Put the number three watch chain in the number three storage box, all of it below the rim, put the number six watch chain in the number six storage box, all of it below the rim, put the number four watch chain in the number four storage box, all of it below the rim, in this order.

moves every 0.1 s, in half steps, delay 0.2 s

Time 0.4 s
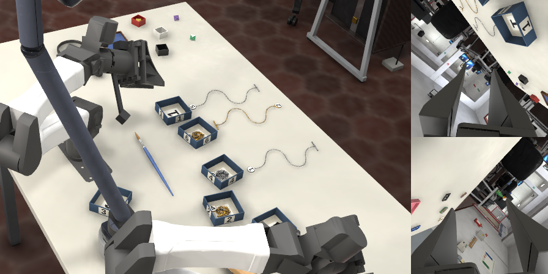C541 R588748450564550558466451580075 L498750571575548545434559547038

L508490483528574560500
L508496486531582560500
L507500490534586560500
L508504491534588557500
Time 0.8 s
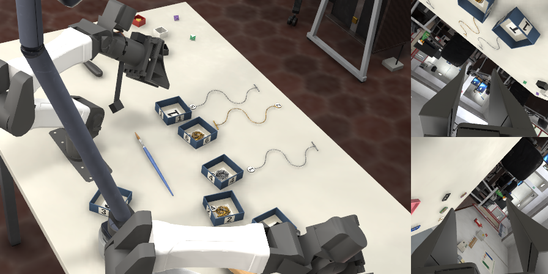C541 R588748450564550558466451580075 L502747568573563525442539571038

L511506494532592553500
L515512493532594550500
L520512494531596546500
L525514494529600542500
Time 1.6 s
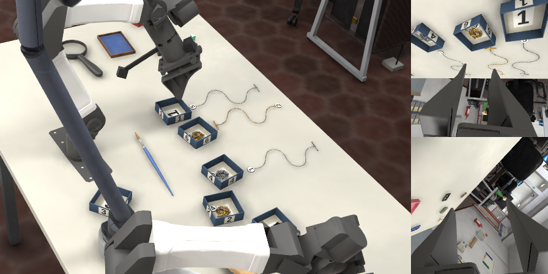C541 R588748450564550558466451580075 L512749565546588489512506599038

L523510497513572521500
L511506500510550515500
L501502501507532510500
hold
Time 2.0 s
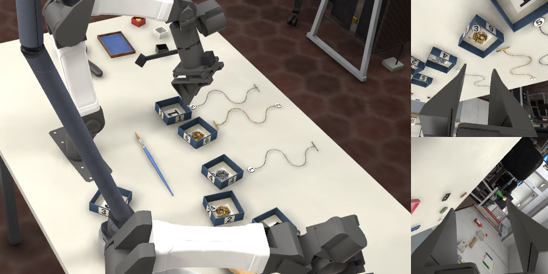C541 R588748450564550558466451580075 L517751564530593481546503589038

hold
L501500501
L514518500503502500500
L525542497501496499500
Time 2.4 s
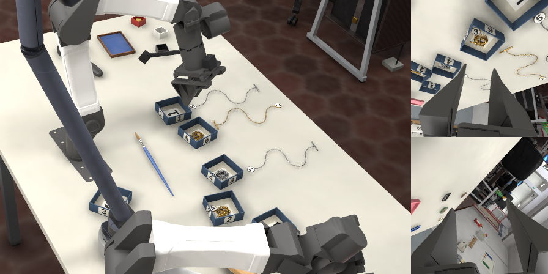C541 R588748450564550558467451580075 L516752564528594481551503586038

L537572491500492497500
L539600485499486499500
L535608481497484500500
L532598484499484499500
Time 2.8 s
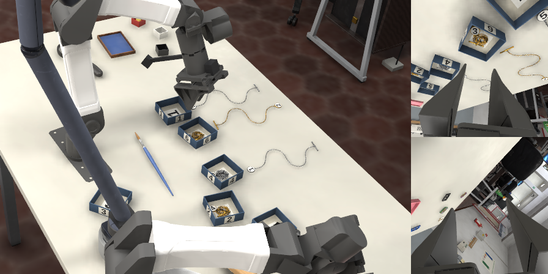C541 R588748450564550558466451580075 L518758562528594480550503586038

L530582495501486496500
L527568504
L521556507
L516548507
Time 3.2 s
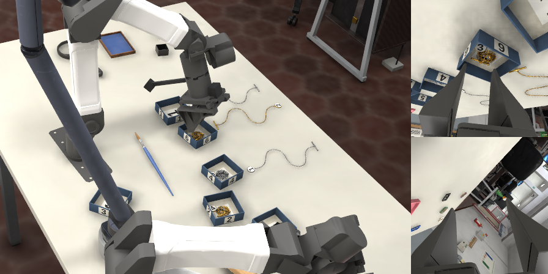C541 R588748450564550558467451580075 L521771560527594480545506589038

L510542504
L509538503
L504530501
hold
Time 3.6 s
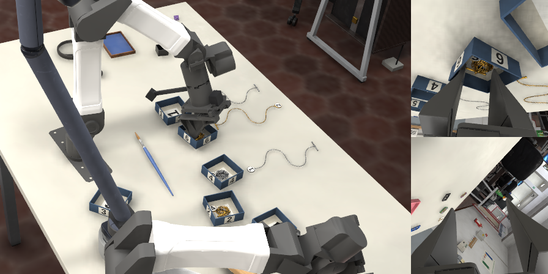C541 R588748450564550558466451580075 L522776560529594481544504590038

hold
L503524500503498500462
hold
hold
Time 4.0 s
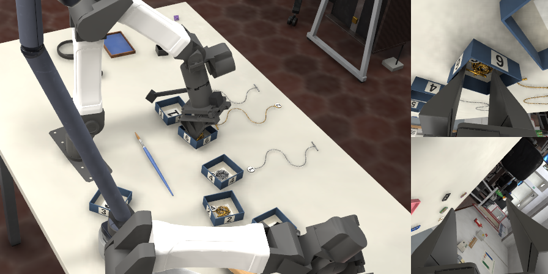C541 R588748450564550558466451580075 L522776560530594481544504590029

hold
L497520503
L494498503
L493472502501500504500
